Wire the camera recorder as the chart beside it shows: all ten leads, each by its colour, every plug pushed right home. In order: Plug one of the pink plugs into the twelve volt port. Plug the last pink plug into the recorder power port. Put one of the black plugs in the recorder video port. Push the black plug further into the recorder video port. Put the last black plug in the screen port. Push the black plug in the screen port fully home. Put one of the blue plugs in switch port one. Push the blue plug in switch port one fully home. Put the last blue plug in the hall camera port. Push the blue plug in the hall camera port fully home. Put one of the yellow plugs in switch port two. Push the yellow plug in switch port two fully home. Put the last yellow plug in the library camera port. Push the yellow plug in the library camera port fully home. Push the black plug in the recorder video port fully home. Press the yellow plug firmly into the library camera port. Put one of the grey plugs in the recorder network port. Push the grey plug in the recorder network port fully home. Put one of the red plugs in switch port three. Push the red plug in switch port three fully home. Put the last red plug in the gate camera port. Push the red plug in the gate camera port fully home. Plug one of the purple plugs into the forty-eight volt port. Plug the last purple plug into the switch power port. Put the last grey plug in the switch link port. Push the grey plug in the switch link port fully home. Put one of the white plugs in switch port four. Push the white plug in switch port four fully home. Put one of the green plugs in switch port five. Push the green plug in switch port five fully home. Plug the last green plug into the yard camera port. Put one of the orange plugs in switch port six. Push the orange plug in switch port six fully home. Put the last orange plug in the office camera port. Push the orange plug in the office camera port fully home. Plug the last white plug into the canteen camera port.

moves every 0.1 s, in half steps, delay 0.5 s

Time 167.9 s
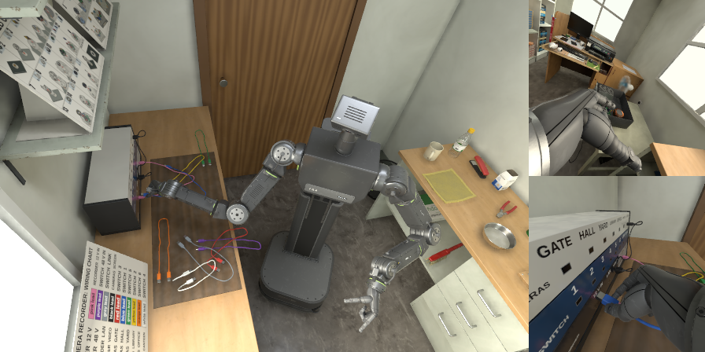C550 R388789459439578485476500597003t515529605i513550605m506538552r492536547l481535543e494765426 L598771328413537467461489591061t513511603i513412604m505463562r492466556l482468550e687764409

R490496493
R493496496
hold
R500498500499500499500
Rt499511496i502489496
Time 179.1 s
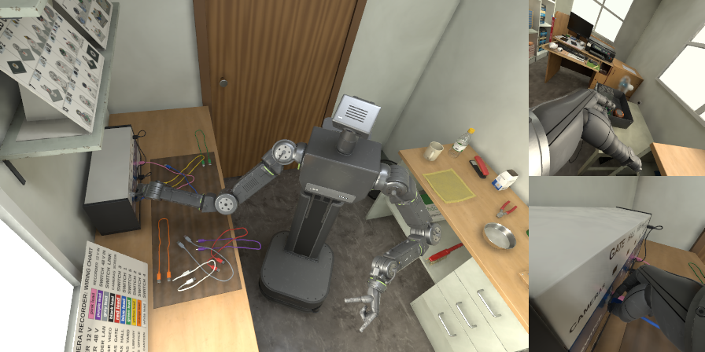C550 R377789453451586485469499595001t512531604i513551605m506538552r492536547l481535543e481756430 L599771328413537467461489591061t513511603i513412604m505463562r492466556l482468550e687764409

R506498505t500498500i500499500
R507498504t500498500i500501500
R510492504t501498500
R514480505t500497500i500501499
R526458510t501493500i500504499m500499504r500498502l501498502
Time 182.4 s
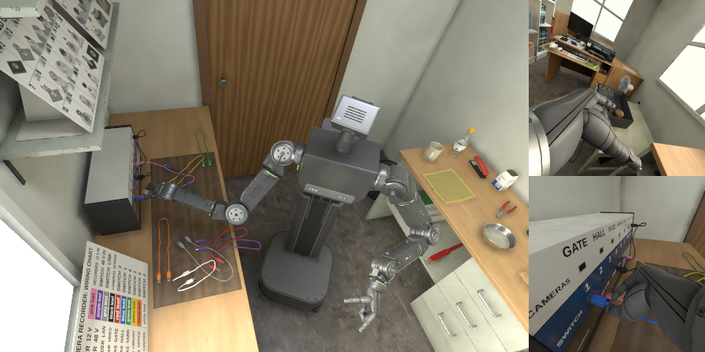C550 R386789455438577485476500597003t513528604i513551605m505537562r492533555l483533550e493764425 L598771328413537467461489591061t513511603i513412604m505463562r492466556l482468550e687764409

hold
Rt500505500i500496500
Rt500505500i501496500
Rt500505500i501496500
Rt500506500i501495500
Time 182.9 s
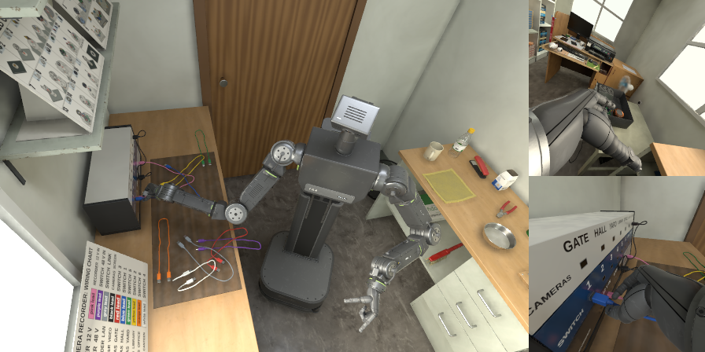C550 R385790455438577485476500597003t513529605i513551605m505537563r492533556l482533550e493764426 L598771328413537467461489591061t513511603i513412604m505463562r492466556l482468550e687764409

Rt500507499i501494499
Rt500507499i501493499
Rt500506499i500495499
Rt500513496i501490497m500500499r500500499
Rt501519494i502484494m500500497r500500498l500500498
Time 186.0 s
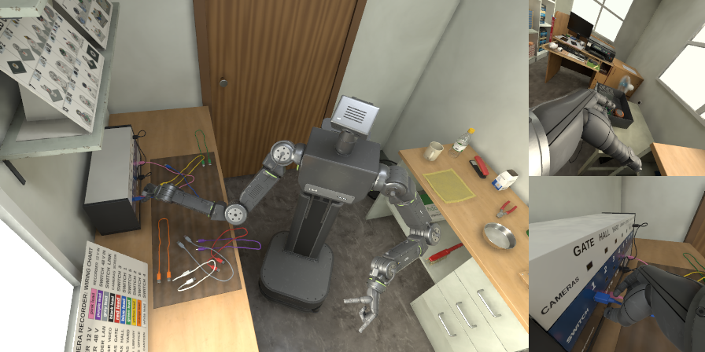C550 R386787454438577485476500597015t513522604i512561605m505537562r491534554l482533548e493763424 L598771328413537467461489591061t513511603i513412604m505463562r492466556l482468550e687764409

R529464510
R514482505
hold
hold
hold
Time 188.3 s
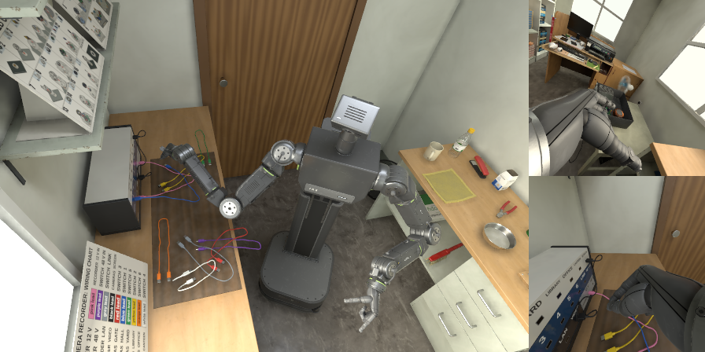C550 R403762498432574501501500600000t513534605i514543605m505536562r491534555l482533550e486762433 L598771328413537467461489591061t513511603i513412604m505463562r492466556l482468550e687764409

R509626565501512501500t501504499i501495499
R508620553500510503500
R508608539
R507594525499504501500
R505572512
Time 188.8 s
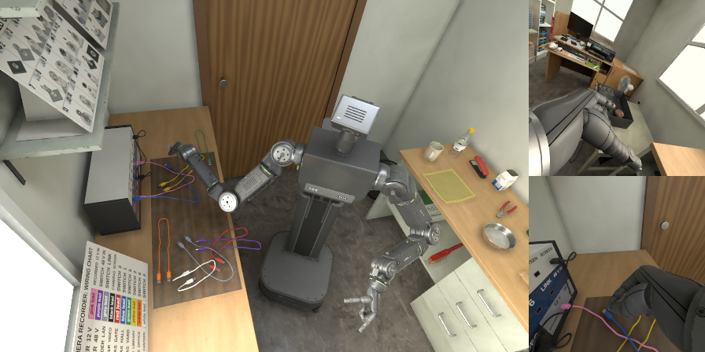C550 R405781517432572509513500599000t512534604i514543605m505537558r492534552l482533546e487767442 L598771328413537467461489591061t513511603i513412604m505463562r492466556l482468550e687764409

R504550504500502500500
R503528503
R503514500
hold
Rt500504498i500497499
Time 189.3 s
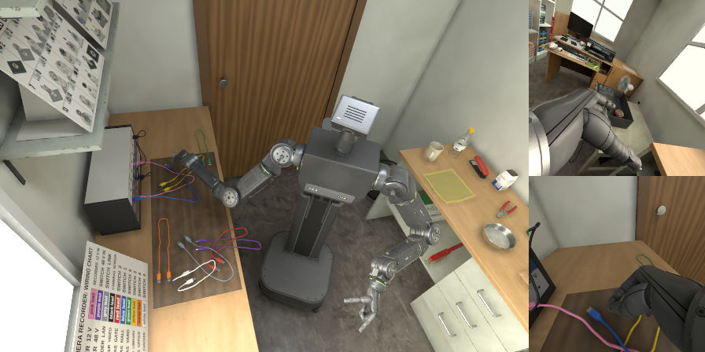C550 R406802526431572512518500598000t512533605i515542605m505536557r492534551l482533546e489770448 L598771328413537467461489591061t513511603i513412604m505463562r492466556l482468550e687764409

hold
hold
Ri501497499
hold
hold
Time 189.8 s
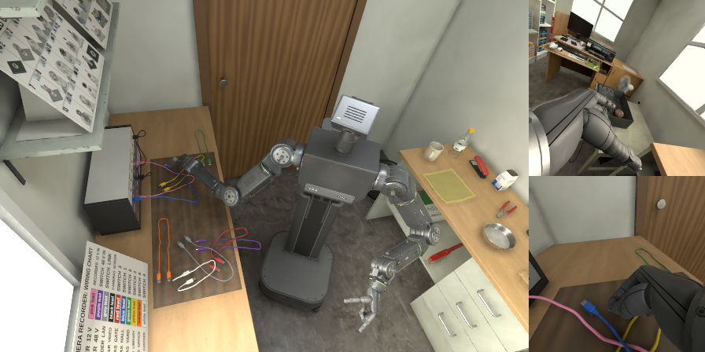C550 R406809526431572513519500598000t512533604i514542605m505536557r492534551l482533546e489770450 L598771328413537467461489591061t513511603i513412604m505463562r492466556l482468550e687764409

hold
R493498502500506497500
R480498501498512493500
R462500501498520487500
R448502501498528485500i500498499
R446506503498528485500
R452508505498524487500
R469510507500514492500t500504499i500500499
R482510505m500500501
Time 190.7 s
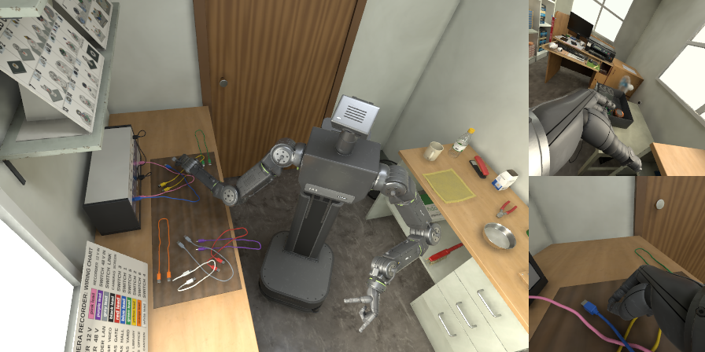C550 R404809526434573515522500597000t512532604i515541605m505536557r492534551l482533546e486767451 L599771328413537467461489591061t513511603i513412604m505463562r492466556l482468550e687764409

R493508505t501500499i500505501m500500502r500500501l500500501
R499504501t500493500i498514502m500500503r500500503
Rt500488500i498521502m500500504r500500504l500500501
Rt500489500i498519501l500500501
Ri499508499l500500501
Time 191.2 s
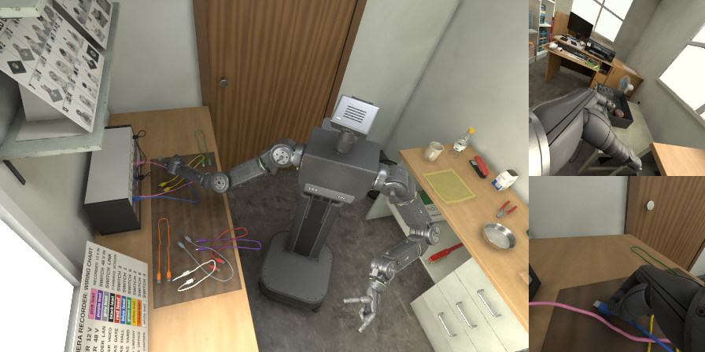C550 R395811527444579524537498593000t512532604i515540605m505536557r492534551l482533546e476758462 L598771328413537467461489591061t513511603i513412604m505463562r492466556l482468550e687764409

Rt501498500i500501499r500500501l500500501
Ri500499499l500500501
Rt500501500i500499499l500500501
R501504501
R500508503l501500501
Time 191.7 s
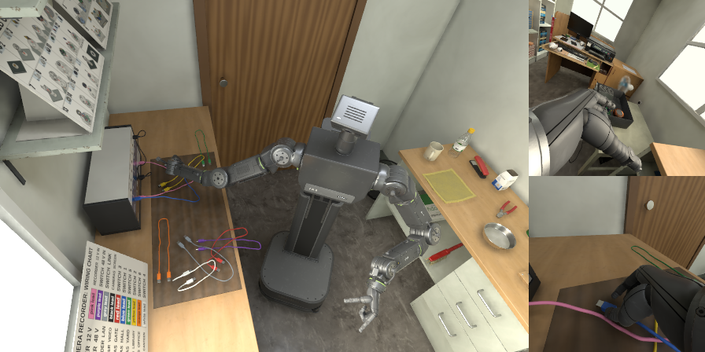C550 R394812527444579524538498593014t512521604i513559607m505536562r492534555l482533547e476758464 L598771328413537467461489591061t513511603i513412604m505463562r492466556l482468550e687764409

R497516503t500501500i499499500
R497520503
R500520503
R500516503
R501510501
hold
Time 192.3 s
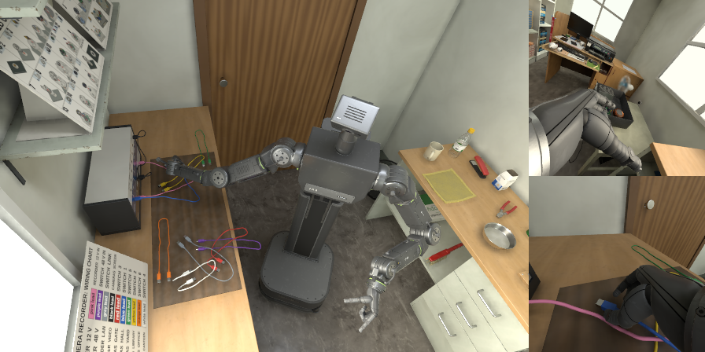C550 R394813528444579524538498593014t512521604i513558605m505536562r492534556l482533549e476757465 L598771328413537467461489591061t513511603i513412604m505463562r492466556l482468550e687764409

hold
Rt500502500i500496500
Rt500504500i501494500
Ri501494500
Rt500504500i501494500
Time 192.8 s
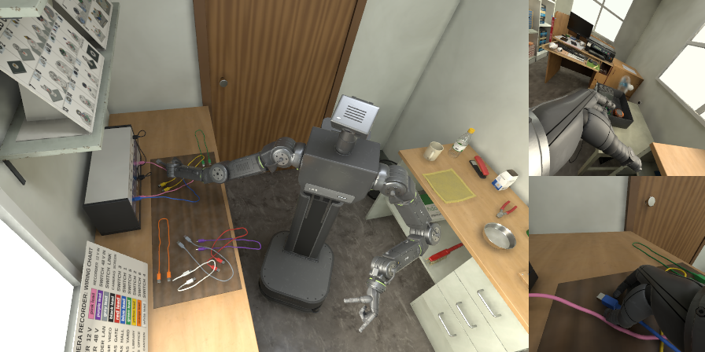C550 R394817528444579524538498593013t513521604i512557605m505536562r492534556l482533549e475755470 L598771328413537467461489591061t513511603i513412604m505463562r492466556l482468550e687764409

Rt500503500i501494500
Rt500499500i500498499
Rt500506499i501493498r500500499
Rt501511497i502488496m500500498r500500497l500500498
Rt501514496i502486495m500500497
hold
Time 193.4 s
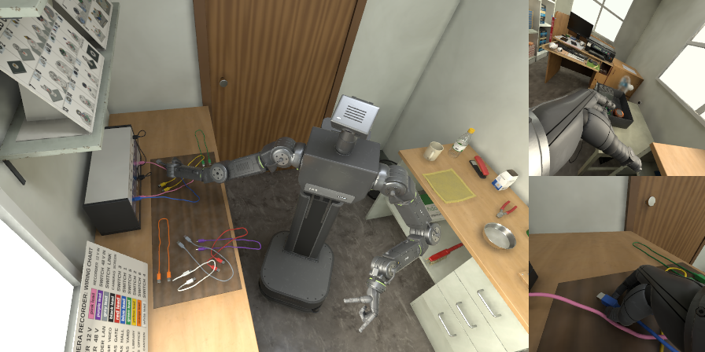C550 R394817528444579524538498593007t513525604i513551606m505536562r492534556l482533549e475755470 L598771328413537467461489591061t513511603i513412604m505463562r492466556l482468550e687764409

Rm500500497r500500498l501500498
Rr500500498
Rm500500497r500500498l500500498
hold
Rm500500497r500500498l500500498
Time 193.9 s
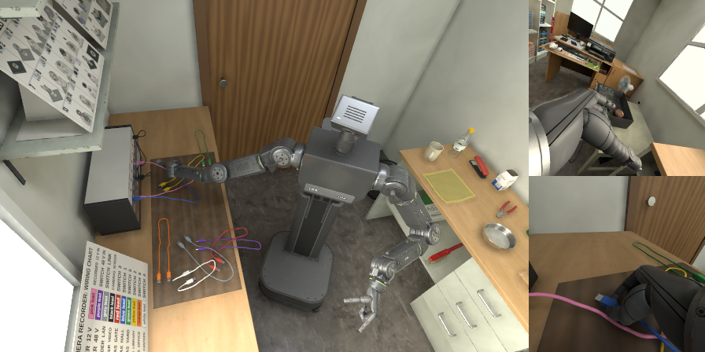C550 R394817528444579524538498593004t512526604i514548605m505537560r492534553l482533548e475755470 L598771328413537467461489591061t513511603i513412604m505463562r492466556l482468550e687764409

R501496501t502519494i503482492r500500498l500501498
R501492501t503525490i505476488m500500498
R501478501m500501498r500501498
R501462501t505524490i502475487l500501499
R504442501t506524490
R510426501
R526418507500498500500e504508423
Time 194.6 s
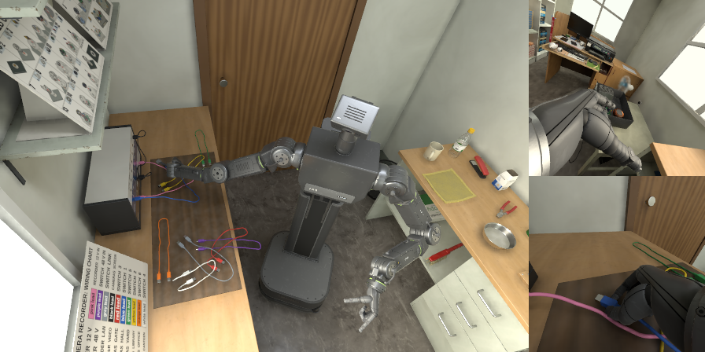C550 R394817528444579524538498593004t512526604i515548605m506537555r492534550l482534544e475755470 L598771328413537467461489591061t513511603i513412604m505463562r492466556l482468550e687764409

R552424514500494500500t506525490r500501499
R576436517501490501500
R594450512501484501500
R589452491501482501500
R566448463501478501500
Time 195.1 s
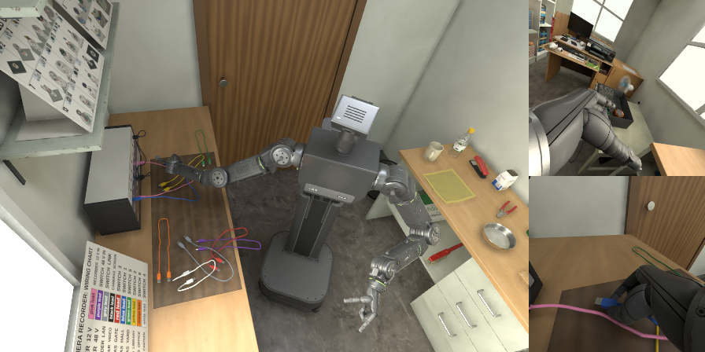C550 R394807528444579524537499593003t509528604i514547605m506538553r492535548l482535543e476757460 L598771328413537467461489591061t513511603i513412604m505463562r492466556l482468550e687764409

R535438432501476501500
R506430406500474503500
R490424389500474503500
R482422382500472503500
R479422379499472501500
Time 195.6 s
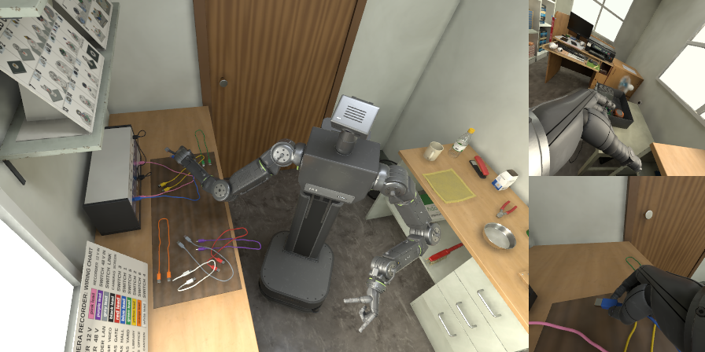C550 R407797529442579519530499595002t508528604i514547605m506538553r492535547l482535543e480761446 L598771328413537467461489591061t513511603i513412604m505463562r492466556l482468550e687764409

R478420378499472501500e524482438
R478420378497472503500
R478420378497472503500t509525490r499501500
R478426384497470503500
R479432395499470501500
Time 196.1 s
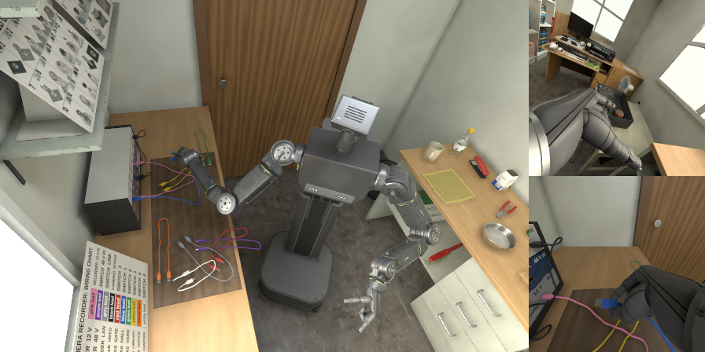C550 R409783511438578510514499599002t507528604i514547605m506538553r492535547l482535543e486760430 L598771328413537467461489591061t513511603i513412604m505463562r492466556l482468550e687764409

R476452413499470501500
R467476438499472501500
R454506459499476501500
R438532471499484501500
R429546477
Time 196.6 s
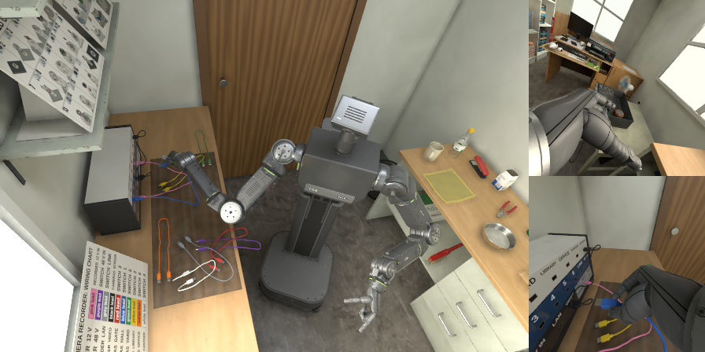C550 R405766484437577496493500600002t508528604i514547605m506538553r491536547l482535543e490755416 L598771328413537467461489591061t513511603i513412604m505463562r492466556l482468550e687764409

R430550482
R443544486
R460530491
R477518496
hold
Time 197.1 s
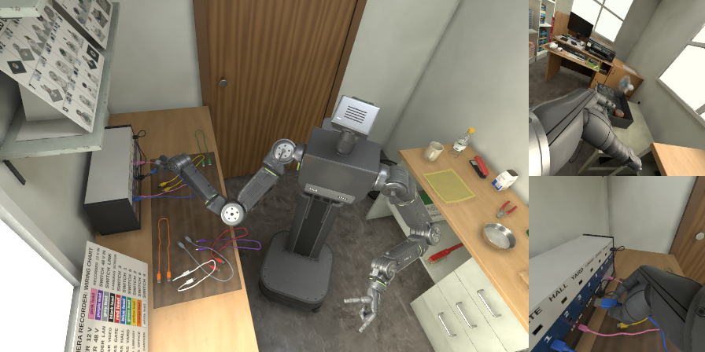C550 R397764473438577486477500597002t508528604i514547605m506538553r491536547l482535543e490754416 L599771328413537467461489591061t513511603i513412604m505463562r492466556l482468550e687764409

R497502500
hold
hold
hold
hold
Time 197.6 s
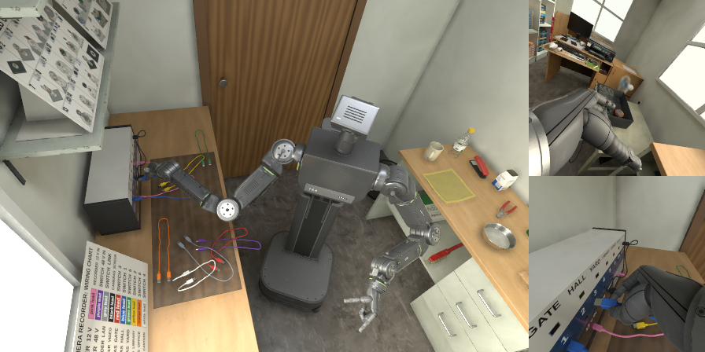C550 R386772470438577485476500597002t508528604i514547605m506538553r491536547l482535543e485753420 L598771328413537467461489591061t513511603i513412604m505463562r492466556l482468550e687764409

hold
R499498501493502502500
R496500502487506502500
R490500502476510506500
R485500502469514507500
R482500502468516506500
R480500501472514504500
R485498502480510504500
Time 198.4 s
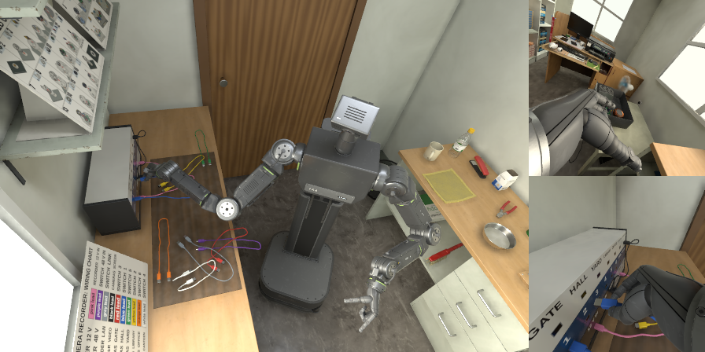C550 R385772470437576484476502597002t508528604i514547605m506538553r491536547l482535543e485753421 L598771328413537467461489591061t513511603i513412604m505463562r492466556l482468550e687764409

R490498499
R494498500
hold
Rt510525490
hold
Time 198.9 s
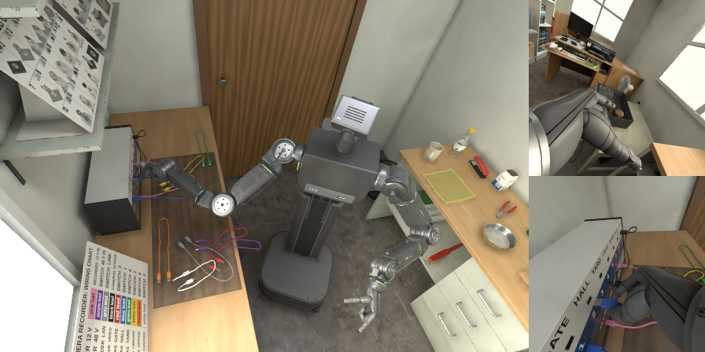C550 R381773470433570475486520597002t508528604i514547605m506538553r491536547l482535543e480747421 L598771328413537467461489591061t513511603i513412604m505463562r492466556l482468550e687764409

hold
hold
hold
Rt506526489
hold
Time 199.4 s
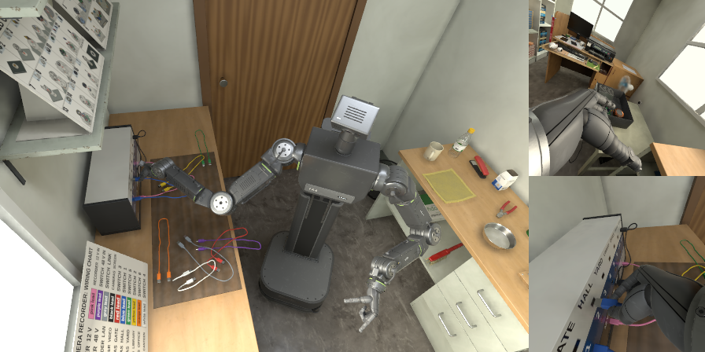C550 R380772469432569475486522597003t509527604i514547605m506538553r491536547l482535543e480746421 L598771328413537467461489591061t513511603i513412604m505463562r492466556l482468550e687764409

hold
R501498501504498501500
R500498500509496502500
R499498499
R496498499506498503500
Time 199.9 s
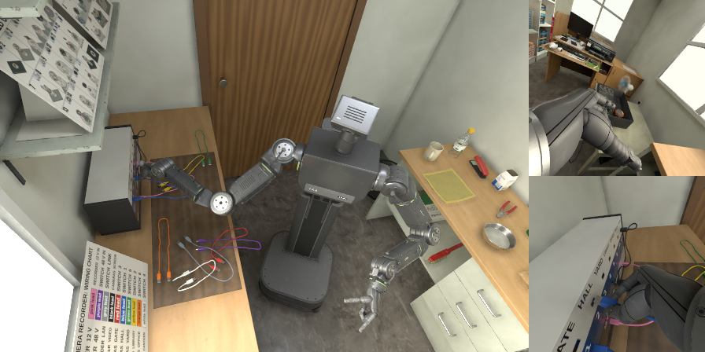C550 R380772469432569475486522597003t511527604i514547605m506538553r491536547l482535543e480746421 L598771328413537467461489591061t513511603i513412604m505463562r492466556l482468550e687764409

R493498499t505526489
R493498499
R493498499
R494498497
R494500497
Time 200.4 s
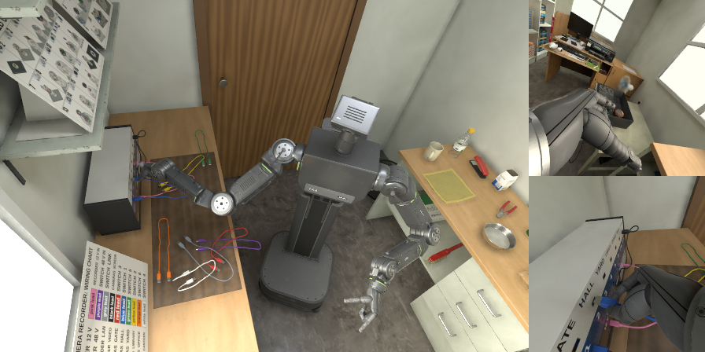C550 R380773469432569476484518597003t511527604i514547605m506538553r491536547l482535543e480747422 L598771328413537467461489591061t513511603i513412604m505463562r492466556l482468550e687764409

hold
hold
hold
hold
R497502500
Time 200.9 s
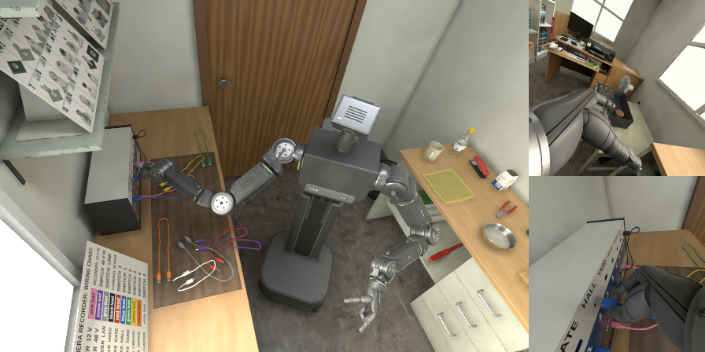C550 R379772469431569477485518597003t509527604i514547605m506538553r491536547l482535543e480747422 L599771328413537467461489591061t513511603i513412604m505463562r492466556l482468550e687764409

R501502501
R506502503
R513500504
R514500505
R514498505
R509498505
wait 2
